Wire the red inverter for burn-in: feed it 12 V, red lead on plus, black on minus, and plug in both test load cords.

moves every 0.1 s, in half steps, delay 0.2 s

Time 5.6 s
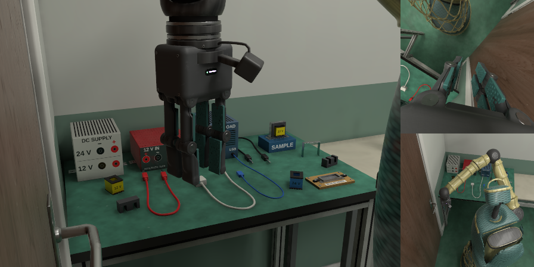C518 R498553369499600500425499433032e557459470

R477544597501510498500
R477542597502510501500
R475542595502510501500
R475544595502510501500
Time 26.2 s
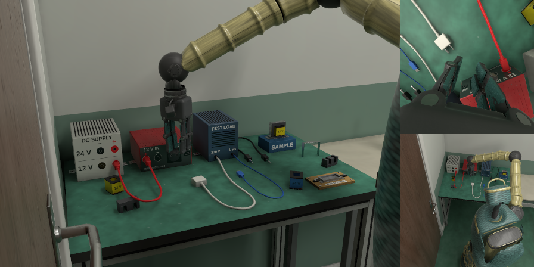C518 R484603523501600503413500550032e593493527

R537498502500538500500
R536498503500538497500
R537498504500538497500
R538502507500540500500
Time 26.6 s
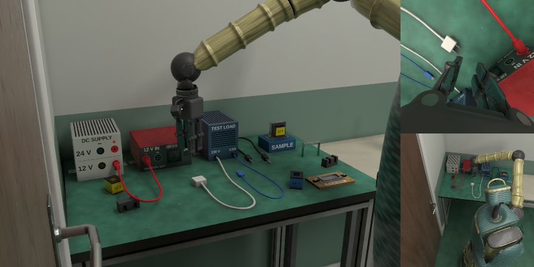C518 R493603524501600502432499573032e598489527

R537500509500540500500
R537500509500538500500
R534498509501538498500e521478493
R535498510501538498500e519478492
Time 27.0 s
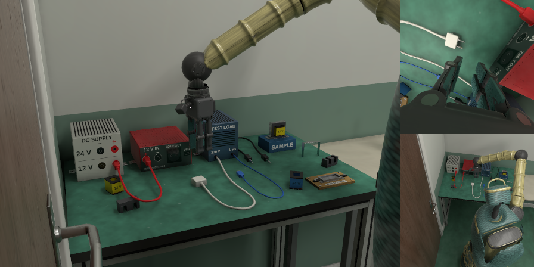C518 R501603526502600501456500590032e604486527

R534498512500540500500e521484496
R536498513500540500500e524486499
R534500515498538499500e521486496
R532500515500538500500e521486496
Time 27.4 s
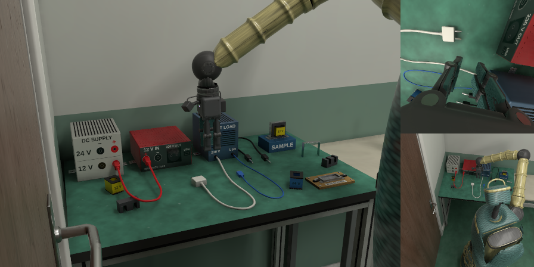C518 R508603528502600501484500599032e609482527

R533500516501538498500
R533498519501538498500
R532500521500540500500
R532500521500540500500
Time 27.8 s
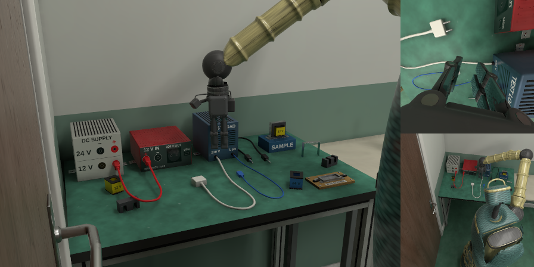C518 R515603532503600500513500599032e614479526

R532500521500538500500
R529498521501538498500
R531498519501540498500
R532500521500540500500
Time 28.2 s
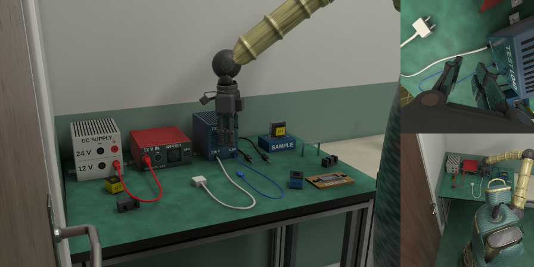C518 R522603537502600499541500591032e619477526

R531500522500538500500e518486494
R532500523498538499500e512486492
R529498521501538498500e513486493
R529498521501538498500e515488494
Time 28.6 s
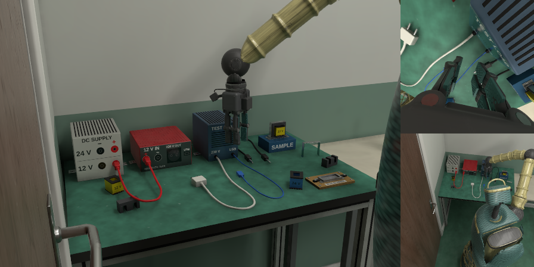C518 R529604542502600498566500575032e623474524

R532500521500538500500
R532500521500540500500
R532498521501540498500
R531498522501538498500
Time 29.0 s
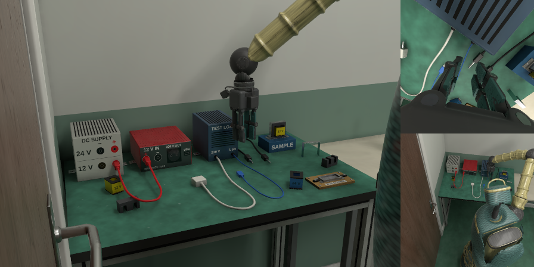C518 R536604547501600497585501553032e627472523

R537508522500534500500
R548522523500526500500
R549530522501518498500
R537526514
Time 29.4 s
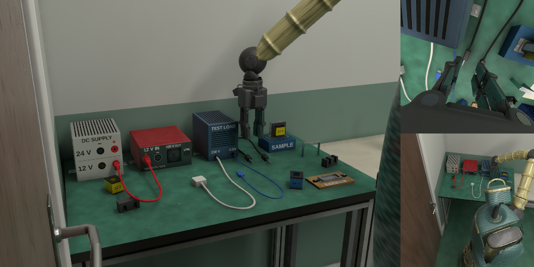C518 R543605552500600497596501528032e631471523

R521516506
R509506502
R503502500500500500500
R500500500
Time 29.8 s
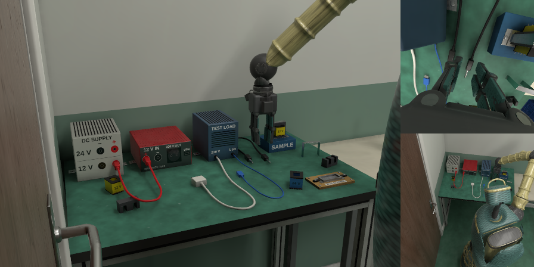C518 R550610555501600497597500523032e633472524

hold
R500506500500500500494
R503522502500502500500
R506540505500504500500e481516511
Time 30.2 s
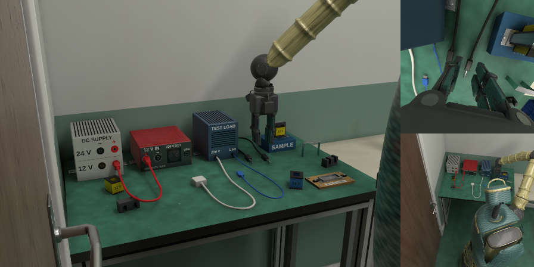C518 R550610555501600497597500523031e633473525

R506550505500504500500
R503548502500504500500
R502538501
R501524498
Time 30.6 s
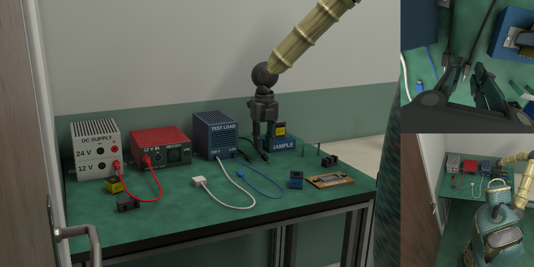C518 R552619556501600497598500521026e629477527

R500510497
hold
hold
hold
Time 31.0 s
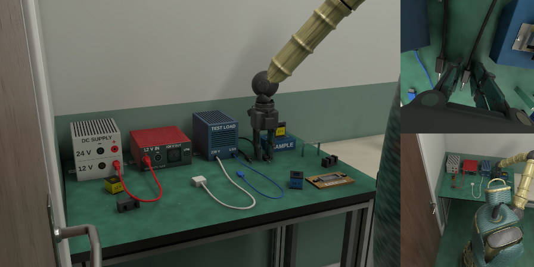C518 R552623557500600497598500520026e628479528

R500500500
R500500500500500500474
hold
hold
hold
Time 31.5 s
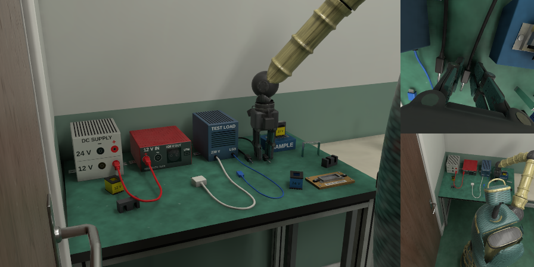C518 R552623557500600497598500520016e628479528

R498496499
R498480499500496500500
R499458502500490500500
R499434502500482500500
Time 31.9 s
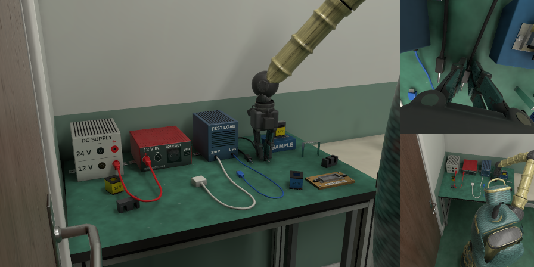C518 R552622557500600497598500521015e629478528

R498416503500474500500
R496406502500468500500e545470479
R496400502500464500500e545472479
R494398501498462499500e545476482
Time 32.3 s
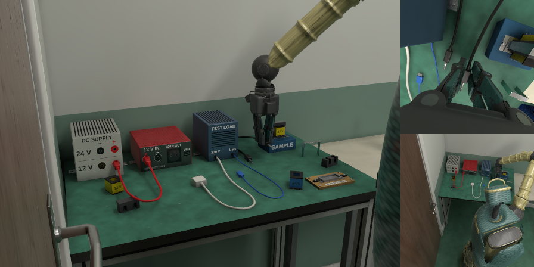C518 R551605557500600497592501538015e638473525

R494398501498460499500
R493400499500460500500
R493398497500462500500
R491396495500462500500
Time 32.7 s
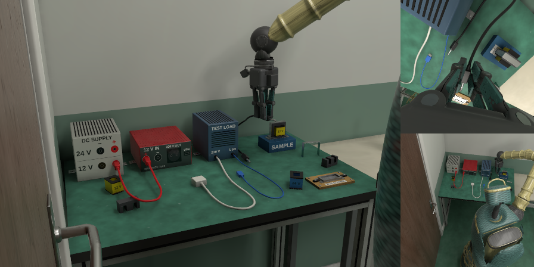C518 R550584557501600498577500563015e648468521

R489396494500462500500
R491396493498462499500
R490396490498460499500e513478480
R489396488500460500500
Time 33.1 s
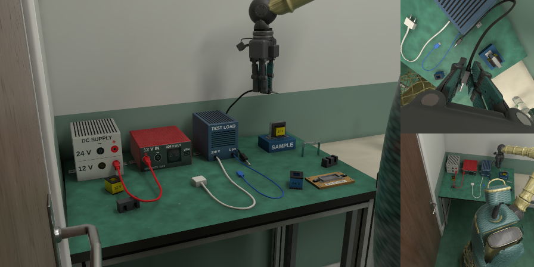C518 R549561556502600498556500583015e654465518

R484392485500462500500
R484394482500462500500
R482396478500462500500
R478398473500462500500
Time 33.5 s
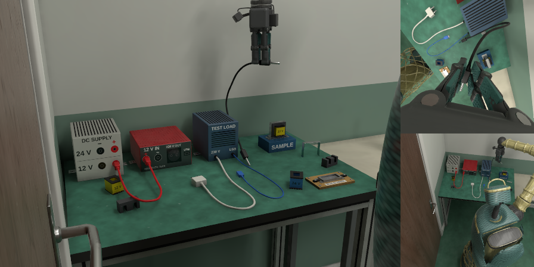C518 R547538553503600499530500595015e656460514

R473398466500462500500
R467400458500462500500
R462408452498460499500
R453422440498460499500
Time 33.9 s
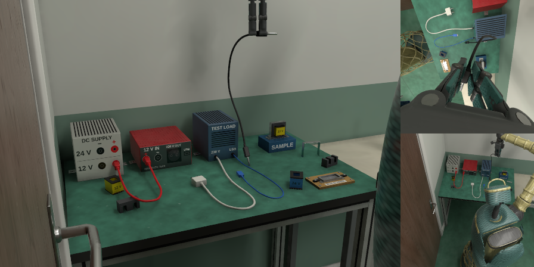C518 R542516546503600500501500600015e654456510

R445438431500462500500
R437464422500462500500e455476479
R429492415499462502500
R427522418499464502500
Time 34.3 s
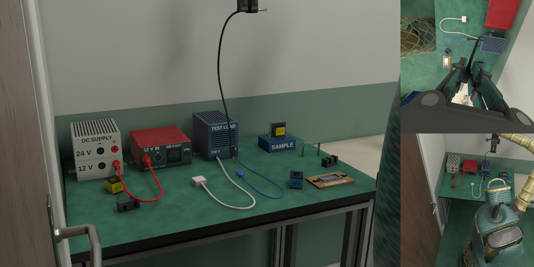C518 R531503531503600501472500596015e646451506

R429542425499464502500
R433556433499464502500
R433566439499464502500
R434574445499464502500
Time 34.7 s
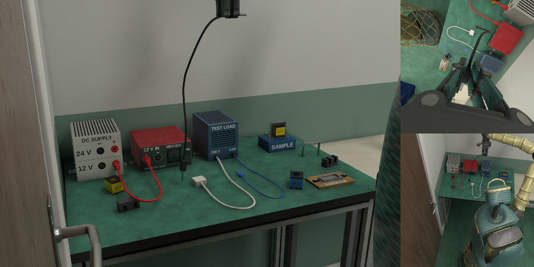C518 R516510514503600502447500585015e634450506

R436580449499466502500
R437582454499466502500e433520510
R437584460499466502500
R438588463499466502500
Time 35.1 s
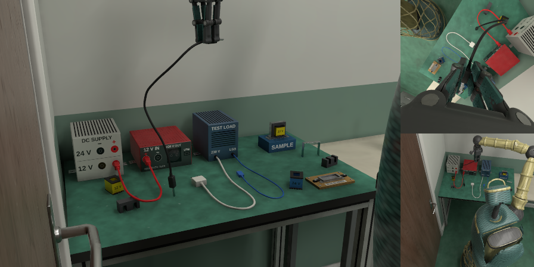C518 R502527503503600502427500568015e619454508

R437590467499466502500
R437590473499468502500
R438592476500468503500
R436592477500468503500
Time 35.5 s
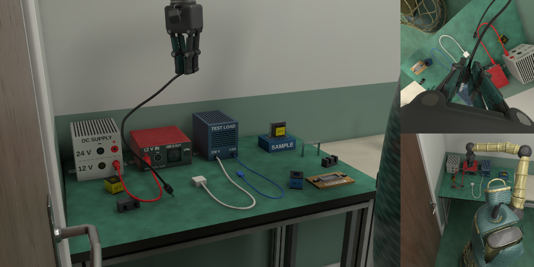C518 R489545496502600502412501547015e603462510

R435592482500468503500e422548504
R435592489500468500500
R433594490500468500500
R433592495500470503500
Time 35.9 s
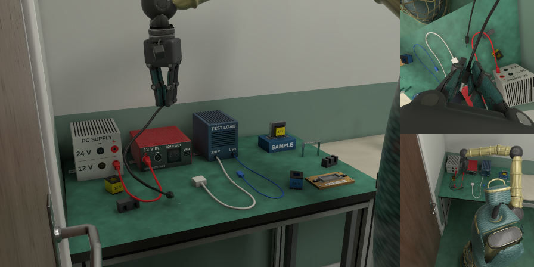C518 R475565491502600503403501525015e587473511

R433592500500470503500
R431590506500470503500
R428590509500470503500e428570494
R425586517502470501500
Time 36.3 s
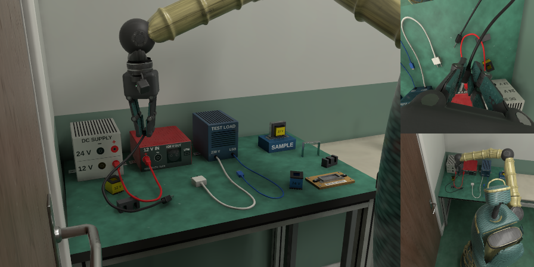C518 R460584490501600503400501502015e571487511

R426582522502472501500
R427580531500472503500
R428576539500472503500
R434564544502476501500
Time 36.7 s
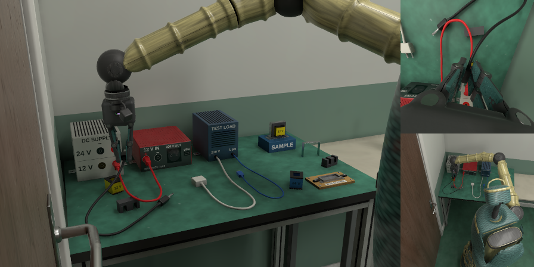C518 R444601494500600502402501480015e556504509

R444550545503482502500
R462534538
R478522534502498501500
R491510521
